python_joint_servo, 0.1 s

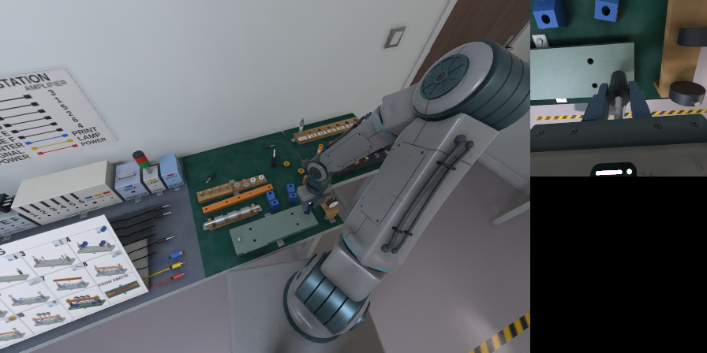R joints 54 32 43 140 -56 25 -156, 368 -82 94, 0 1 -100, 24 -97 -1, 26. Torso joints 566. Base. Head -9 52. Camera -2 139 771, 61 -9 -78, -15 -99 0
arm.servo_j([0.936, 0.564, 0.753, 2.452, -0.973, 0.443, -2.727])
arm.gripper.move(0.026)
torso.move(0.566)
base.move(0.000, 0.000, 0.000)
head.move(-0.149, 0.900)

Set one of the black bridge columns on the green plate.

arm.servo_j([0.910, 0.573, 0.723, 2.446, -1.002, 0.436, -2.703])
arm.gripper.move(0.000)
head.move(-0.146, 0.900)
